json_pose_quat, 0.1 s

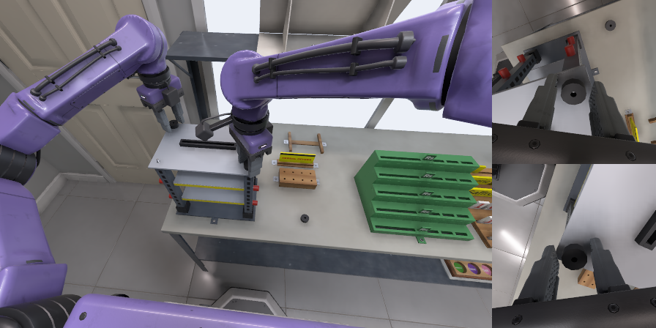R 413 30 287, 0 0 -100, 82 57 0, 39. L 542 261 289, 0 0 -100, 87 -49 0, 39. Base. Head 6 52. Camera 125 8 653, 62 6 -78, 10 -99 0
{"right": {"position": [0.413, 0.030, 0.287], "rotation": [0.002, 0.464, 0.886, 0.001], "gripper": 0.039}, "left": {"position": [0.542, 0.261, 0.289], "rotation": [0.001, 0.862, 0.507, -0.001], "gripper": 0.039}, "base": [0.000, 0.000, 0.000], "head": [0.100, 0.900]}

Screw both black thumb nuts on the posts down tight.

{"right": {"position": [0.413, 0.029, 0.287], "rotation": [0.002, 0.184, 0.983, 0.001]}, "left": {"position": [0.543, 0.260, 0.289], "rotation": [0.001, 0.743, 0.669, -0.001]}}
